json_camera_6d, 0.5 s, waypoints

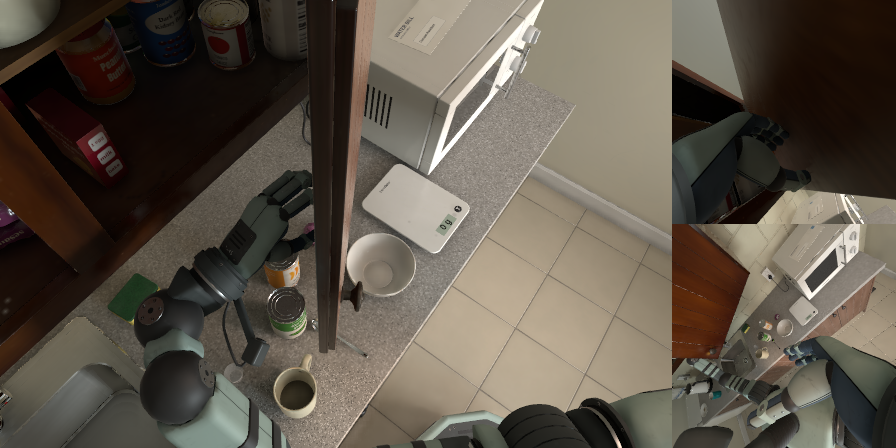R 543 -84 406, -82 56 -7, -21 -19 96, 81, tips 13 -10 103, 18 89 104, 3 90 105, -11 90 102. L -20 -12 567, 72 -27 64, -22 78 58, 50, tips 13 -8 104, 17 -70 105, 3 -71 106, -10 -71 102. Camera 1020, 2 -49 -87
{"right": {"position": [0.543, -0.084, 0.406], "rotation": [-0.525, -0.806, -0.272, -0.211, -0.187, 0.960], "gripper": 0.081, "thumb": [0.013, -0.010, 0.103], "index": [0.018, 0.089, 0.104], "middle": [0.003, 0.090, 0.105], "ring": [-0.011, 0.090, 0.102]}, "left": {"position": [-0.020, -0.012, 0.567], "rotation": [0.654, 0.560, -0.509, -0.221, 0.785, 0.579], "gripper": 0.050, "thumb": [0.013, -0.008, 0.104], "index": [0.017, -0.070, 0.105], "middle": [0.003, -0.071, 0.106], "ring": [-0.010, -0.071, 0.102]}}

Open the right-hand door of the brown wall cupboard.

{"right": {"position": [0.544, -0.084, 0.406], "rotation": [-0.525, -0.806, -0.273, -0.212, -0.187, 0.959], "gripper": 0.081, "thumb": [0.013, -0.010, 0.103], "index": [0.018, 0.089, 0.104], "middle": [0.003, 0.090, 0.105], "ring": [-0.011, 0.090, 0.102]}, "left": {"position": [0.104, -0.049, 0.584], "rotation": [0.592, 0.578, -0.562, -0.360, 0.814, 0.457], "gripper": 0.050, "thumb": [0.013, -0.008, 0.104], "index": [0.017, -0.071, 0.106], "middle": [0.003, -0.071, 0.106], "ring": [-0.010, -0.071, 0.102]}}
